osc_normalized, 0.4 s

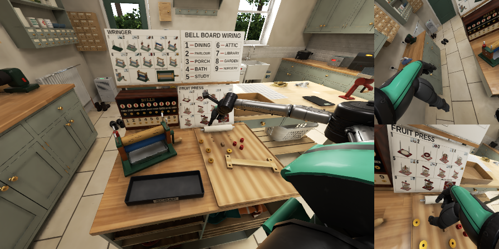R 533 -455 167, 24 19 -95, 64 -77 1, 26, tips 15 18 124, 15 75 125, 6 43 74, -10 40 66, -21 40 59. L 419 338 505, 0 0 -100, -100 0 0, 96, tips 15 12 123, 21 -106 124, 4 -106 125, -13 -107 122, -28 -104 102. Base. Head -29 35. Camera 90 -43 572, 70 -40 -59, -49 -87 1

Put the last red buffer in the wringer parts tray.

[0.271, 0.471, 0.237, 0.004, -0.001, 0.315, 0.45, 0.000, 0.000, 0.000, 0.000, 0.000, 0.000, 0.000, 0.000, 0.000, 0.000, 0.000, 0.000, 0.000, 0.000, 0.000, 0.000, 0.000, 0.000, 0.000, 0.000, 0.000, -1.00, 0.000, 0.000, 0.000, 0.000, 0.000, 0.000, 0.000, 0.000, 0.000, 0.000, 0.000, 0.000, 0.000, 0.000, 0.000, 0.000, 0.000, 0.000, 0.000, 0.000]
